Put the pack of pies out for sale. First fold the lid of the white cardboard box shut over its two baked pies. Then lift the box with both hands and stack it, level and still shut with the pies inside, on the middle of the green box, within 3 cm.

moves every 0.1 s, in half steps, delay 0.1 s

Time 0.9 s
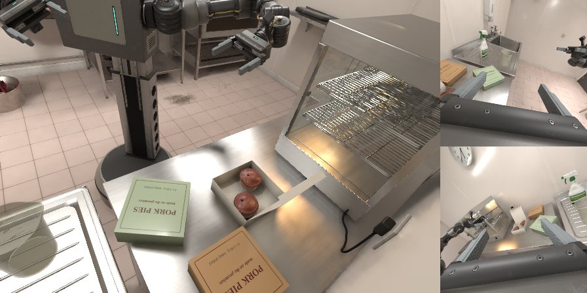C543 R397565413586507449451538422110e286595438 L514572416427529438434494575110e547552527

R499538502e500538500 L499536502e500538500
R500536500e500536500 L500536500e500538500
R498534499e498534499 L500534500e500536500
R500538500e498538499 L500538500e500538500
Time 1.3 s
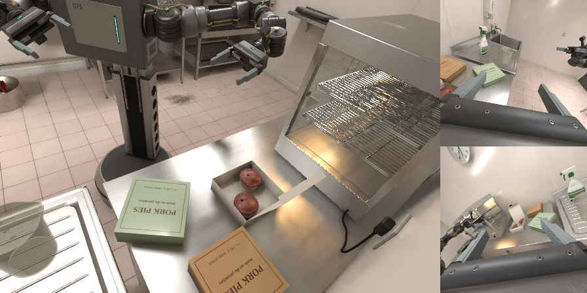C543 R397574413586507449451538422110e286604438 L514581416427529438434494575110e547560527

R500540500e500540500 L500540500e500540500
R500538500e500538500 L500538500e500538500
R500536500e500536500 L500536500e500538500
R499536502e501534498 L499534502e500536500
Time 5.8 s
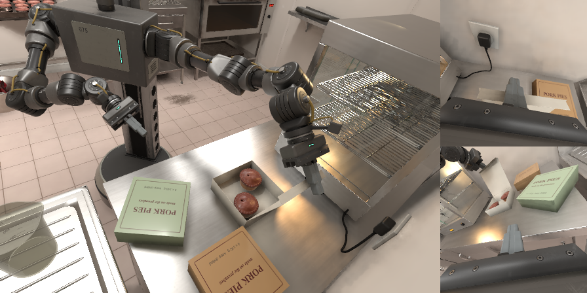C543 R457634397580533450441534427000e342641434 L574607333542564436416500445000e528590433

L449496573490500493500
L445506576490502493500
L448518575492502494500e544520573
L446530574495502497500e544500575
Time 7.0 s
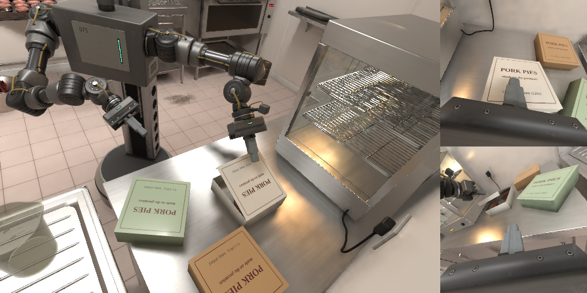C543 R457634397580533450441534427000e342641434 L545630374534568435411501454000e549598468

L493560510515508510500
L497542505511506505516
L498508495505504503500
L502480479504504502540
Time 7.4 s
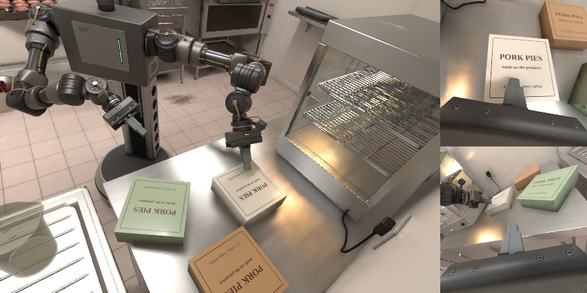C543 R457634397580533450440534427000e342641434 L543643376525578443408500460000e550599470

L508472451504512502540
L511480427504520502540e480506446
L511494432504522502540
L508500453503516499529
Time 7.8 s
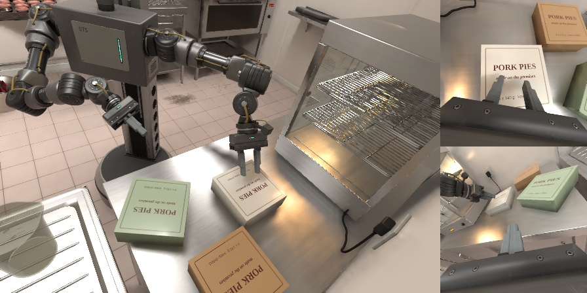C543 R456634397580533450440534427000e342640434 L544639367519580443405500468047e547601461

L502500477500508500500
hold
L502498501498500499500
hold
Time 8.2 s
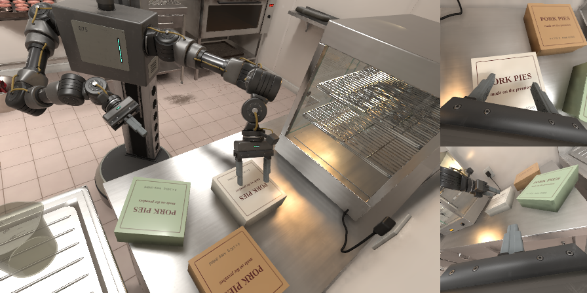C543 R457634397580533450440534427000e342640434 L545639361514581443403499475076e544601456

L500500500
hold
hold
hold
L498498499
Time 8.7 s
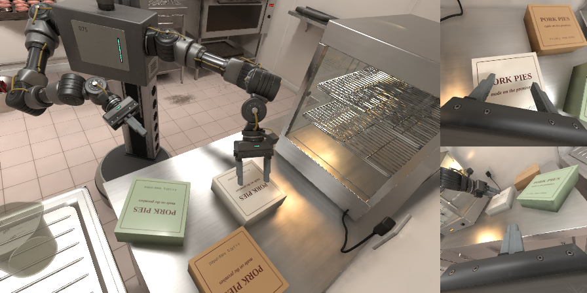C543 R457634397580533450440534427000e342640434 L545639361515580442403500475076e544601457

hold
hold
hold
L499518502
R502502501 L499534502
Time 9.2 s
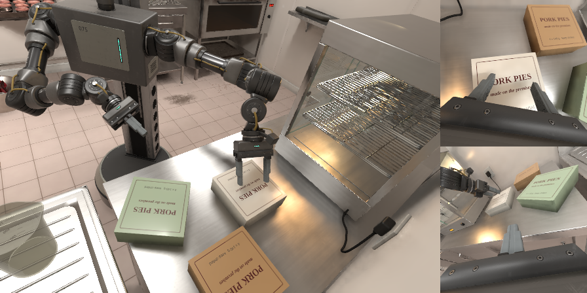C543 R457634397580533450440534427000e342640434 L545639361515580442403500475076e544601456

R504502500 L499538502
R504502500 L496530503500502500500
R504500502 L488518510500506500500
R504502502 L481516522503510499500
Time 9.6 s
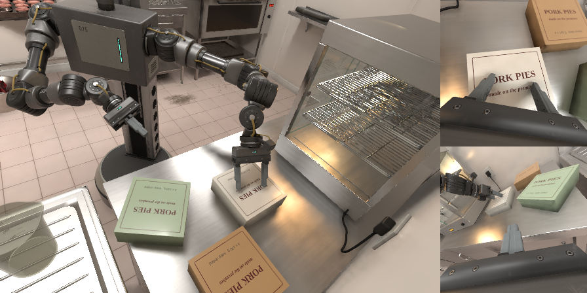C543 R457634397580533450440534427000e342640434 L545645361515580442403500475076e545603459

R504504500 L473516532504514500500
R507504499 L470516539506518501500
R509502500 L469516541506520501500
R509502500 L466516541506520501500
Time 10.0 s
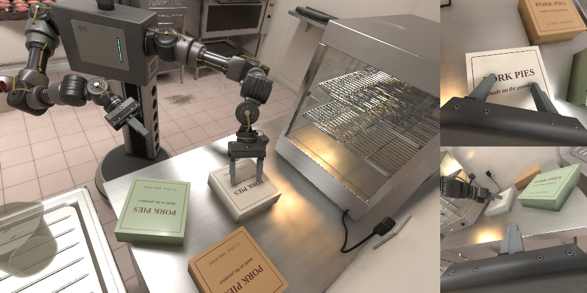C543 R458635397580532450441534427000e343641434 L540645366510580441401500483076e548601465

R507504499 L466516541504520500500
R507504499 L466516541504520500500
R509504500 L466516541504520500500
R509504500 L466516541504520500500
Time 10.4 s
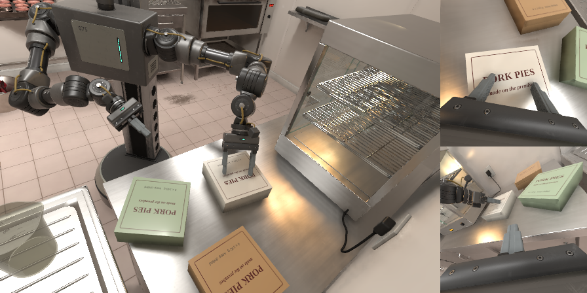C543 R460635397580532450441534427000e344641434 L534645374502580440400500496076e550598473

R509504500 L468516542504520500500
R511504501 L466516541504520500500e508492529
R511504501 L465516541504520500500
R511506501 L461516539504520500500
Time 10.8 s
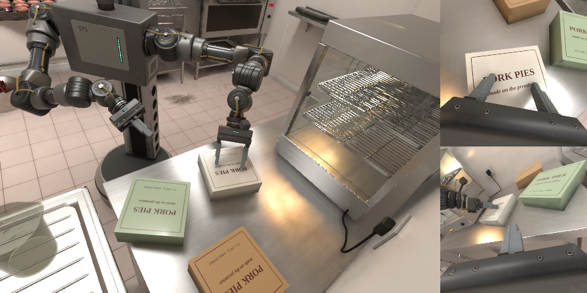C543 R461636398580532450441534427000e346641435 L528645381496580440400500507076e552594480

R512504499 L458516531504516500500
R511506501 L451516523504512500500
R509506500 L447516517504510500500
R509506500 L446516511504508500500
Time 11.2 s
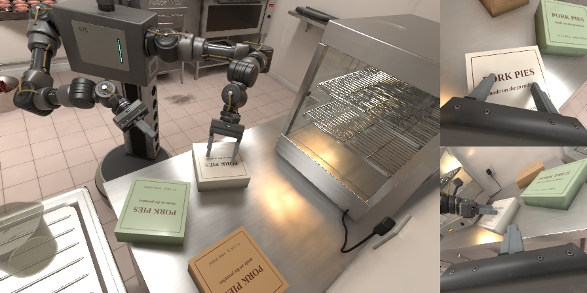C543 R464637398580532450441534427000e348641435 L519645388489579440402500519076e553593484

R510504498 L444516506504508500500
R510504498 L444516506
R508504497 L444516506504506500500
R507504499 L444516506504508500500
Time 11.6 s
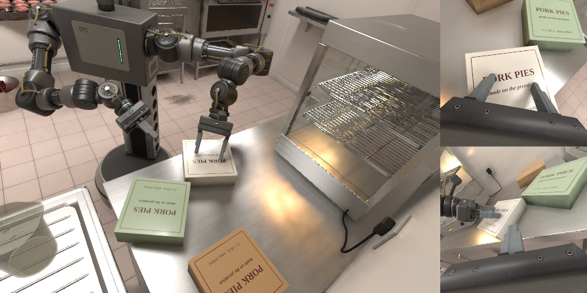C543 R466638398580532450440534427000e349641435 L509645390487579441403500522075e552594481

R507504499 L450512502
R507504499 L459508502504506500500
R505504498 L475498501503504499500
R504504500 L490486502503502499494
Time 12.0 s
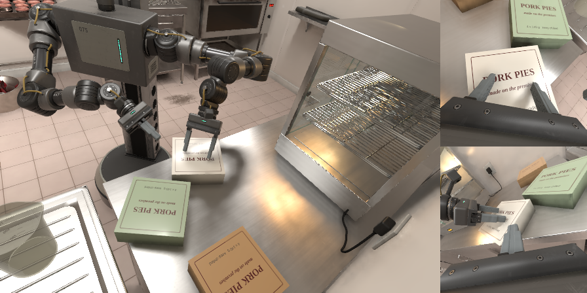C543 R467638398580533450441534427000e350641436 L499645391485580442403500526075e551597474

R504502502 L506468501501498503500
R504500502 L523458502501494507464
R504500502 L557470506504488515500
R505502503 L585490508507480521460
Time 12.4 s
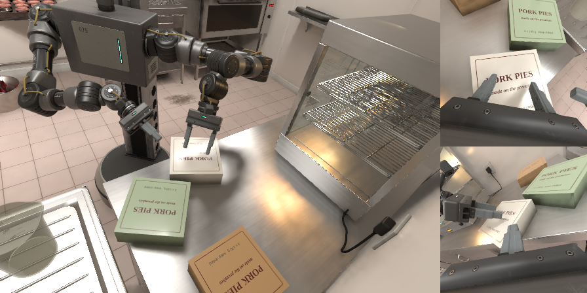C543 R468639398580533450440534427000e351641436 L499641391484580443403499525069e551597474

L602500510507476526465
R504502502 L598502510506478525467e507476568
L576500508504482520500
R500500500 L551498505505488513500
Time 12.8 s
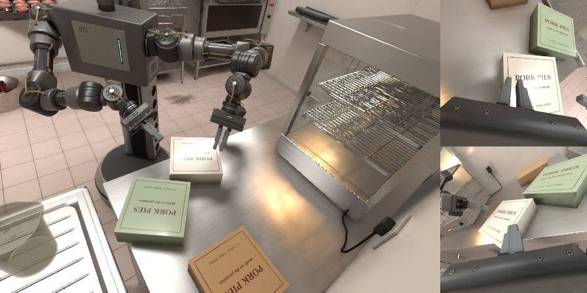C543 R469639399580533450440534427000e352641436 L519639393478580444402480509004e553590489

R500500500 L526500502
hold
R500500500
L499500502
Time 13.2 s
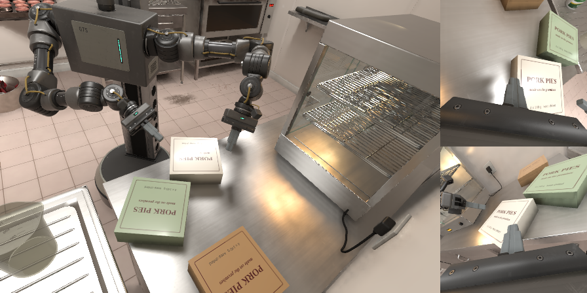C543 R469639399580533450440534427000e352641436 L526639393477580445403474504000e553589492

R501502498 L500502500
R510514494500502500500 L499516493
R519528489 L499530484
R516546486 L501546480
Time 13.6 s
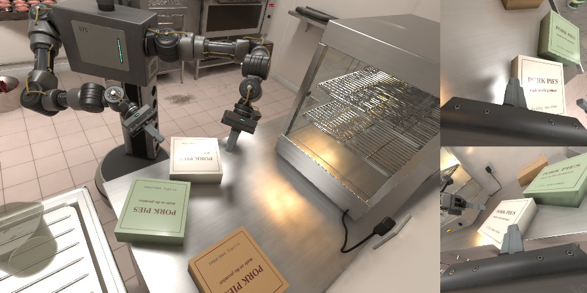C543 R471641398580533449440534427000e353641436 L526641393477580445403474504000e553590492

R508554484 L503552481
R505552485 L497550483
R508542488 L491542487
R513526495 L487526491
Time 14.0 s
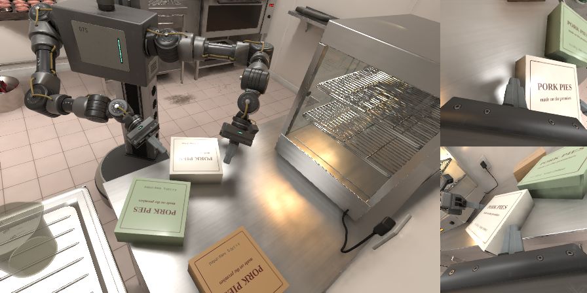C543 R473652394580533449440534428000e354644438 L526651388477580445403474504000e553591488

R519510503 L480508495
R522498506 L479498498
R516496503e516490499 L480496499
R513492502e511480492 L482492500
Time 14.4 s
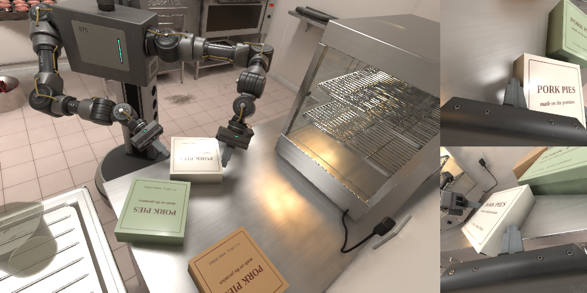C543 R476654394579533449440533428000e357644439 L524653387478580444403475503000e553592486

R511484501e510476489 L485484499
R510472503e509478491 L487474500
R509466504 L486468502
R510468503 L486470502
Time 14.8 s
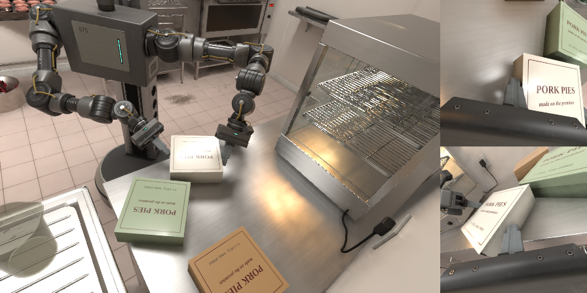C543 R477652394579533449439533428000e357640437 L523651387479580444403476502000e553593486

R510476503 L487478500
R510484503 L487488500
R510490503
hold
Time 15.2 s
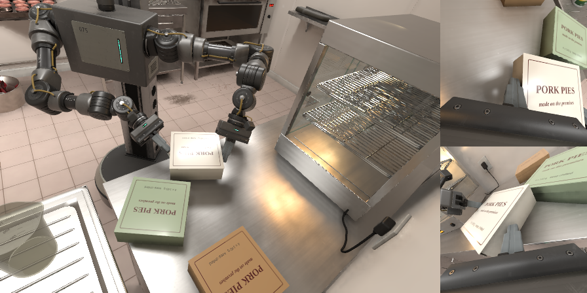C543 R477648394579533449439533428000e358639436 L523646387479580444403476502000e553593485

hold
R509476500 L487478500
R508454497 L486456497
R503434488501500498500 L480436486
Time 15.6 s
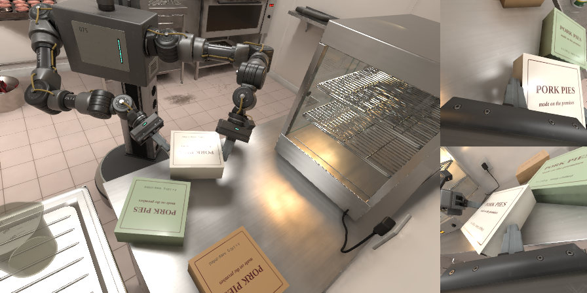C543 R477646394579533449439533428000e358638436 L523645387479580444403476502000e553593485

R496430476501502498500 L475432474500506504500
R486448455501502498500 L463452448500508504500
R478474436501504498500 L456478427500510504500
R472490424500504500500 L449494417500510504500
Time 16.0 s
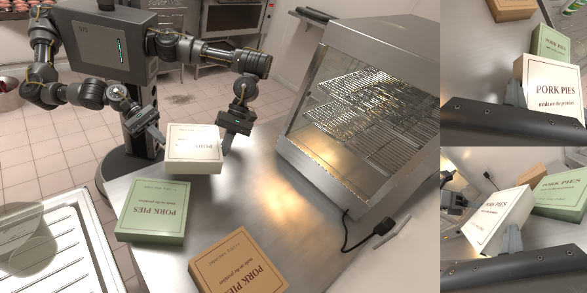C543 R473634388578534447438533429000e358631433 L520633379477580445403475504000e551596475

R472494424500504500500e496486494 L448496415498510504500e465512407
R473494429499506497500e495484493 L448498419498510504500e464494418
R473494429499506497500e497478492 L448494419498510504500e460482423
R472492426498506499500e500474491 L447496416498510504500e457476423
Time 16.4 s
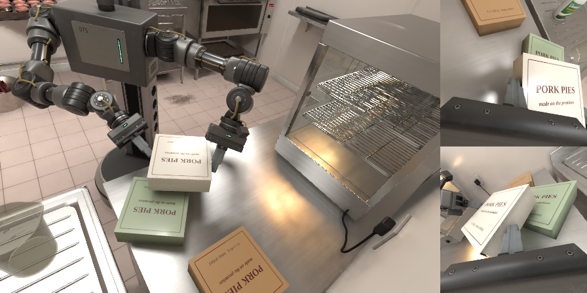C543 R466633372575534444434533432000e355627431 L512633362474580446404474508000e544599456

R472496426500504500500e505474494 L447496416498508504500e453472428
R472496424500504500500 L449496417498508504500e447474427
R473494427498506499500 L451494418498510504500
R476496435499506497500 L452498425
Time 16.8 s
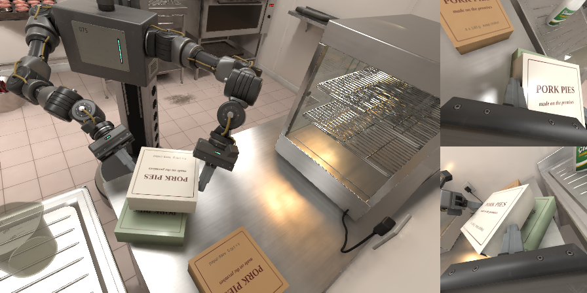C543 R458633356573535441431532435000e354622429 L504633344471580447404474512000e534593440

R481502444 L456504436499508502500
R491516464 L468516460
R502524487500500500500 L480524486
R511522501 L488524501
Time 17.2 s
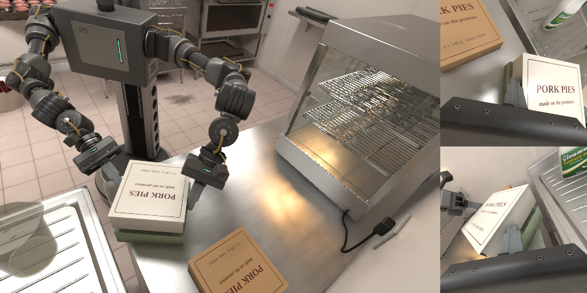C543 R453636345571535439430533437000e356618429 L498636332470580448405474515000e523592428

R511514505 L489514504
R509506504 L488504503
R508500502499500497500
L486500502
